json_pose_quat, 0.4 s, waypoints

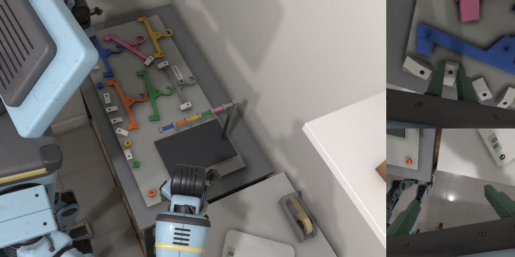R 376 -301 1081, 0 1 -100, 43 -91 -1, 110. L 363 601 807, 1 1 -100, 17 -99 -1, 20. Base. Camera 188 -583 2072, 28 43 -86, 90 -42 8
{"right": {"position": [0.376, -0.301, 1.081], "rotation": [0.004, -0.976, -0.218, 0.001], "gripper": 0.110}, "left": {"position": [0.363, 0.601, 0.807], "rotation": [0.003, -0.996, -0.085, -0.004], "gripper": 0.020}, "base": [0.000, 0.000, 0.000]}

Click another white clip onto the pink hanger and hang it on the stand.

{"right": {"position": [0.376, -0.301, 1.080]}, "left": {"position": [0.377, 0.604, 0.850], "rotation": [-0.001, -0.994, -0.106, 0.000], "gripper": 0.000}}
